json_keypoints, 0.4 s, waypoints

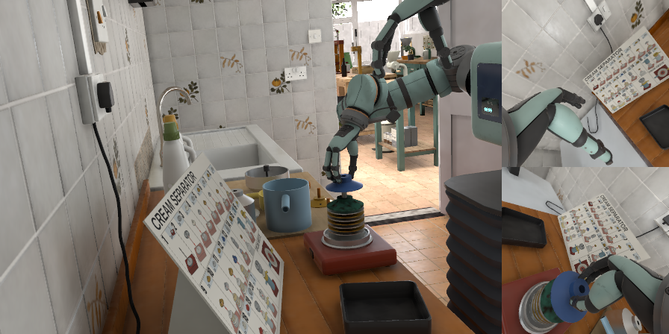R 439 -8 195, 0 1 -100, 90 43 0, 28, tips 13 18 105, 20 58 106, 6 59 106. L 444 381 450, 0 0 -100, -100 0 0, 81, tips 13 10 103, 18 -89 104, 3 -90 105. Base. Camera 747 1065 502, -9 -97 -23, -99 12 -10
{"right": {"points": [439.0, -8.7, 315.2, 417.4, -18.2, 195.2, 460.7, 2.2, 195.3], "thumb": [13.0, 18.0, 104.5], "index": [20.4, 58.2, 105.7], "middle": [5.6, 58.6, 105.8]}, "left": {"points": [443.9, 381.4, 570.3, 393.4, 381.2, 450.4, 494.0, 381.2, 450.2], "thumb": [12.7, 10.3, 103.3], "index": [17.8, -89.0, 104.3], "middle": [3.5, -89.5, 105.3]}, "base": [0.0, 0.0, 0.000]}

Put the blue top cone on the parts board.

{"right": {"points": [437.7, -38.6, 350.4, 423.1, -45.0, 230.4, 452.3, -31.0, 230.5], "thumb": [13.9, 33.9, 100.5], "index": [19.4, 51.3, 103.7], "middle": [4.6, 50.1, 102.8]}, "left": {"points": [443.2, 381.6, 570.4, 392.9, 381.4, 450.4, 493.5, 381.4, 450.4]}}
